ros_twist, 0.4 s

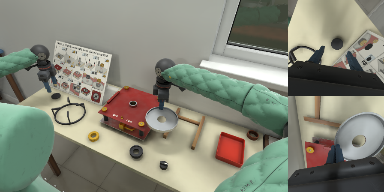R 687 75 132, 0 1 -100, -80 -60 0, 3. L 447 685 89, 0 0 -100, 77 64 0, 71. Base. Camera 121 -279 731, 60 49 -63, 64 -76 2

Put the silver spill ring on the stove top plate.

right_twist: {linear: {x: 0.024, y: 0.258, z: 0.010}, angular: {x: -0.01, y: -0.01, z: -0.16}}
right_gripper: {position: 0.000}
left_twist: {linear: {x: 0.000, y: 0.000, z: 0.000}, angular: {x: 0.00, y: 0.00, z: 0.00}}
left_gripper: {position: 0.071}
cmd_vel: {linear: {x: 0.000, y: 0.000}, angular: {z: 0.000}}
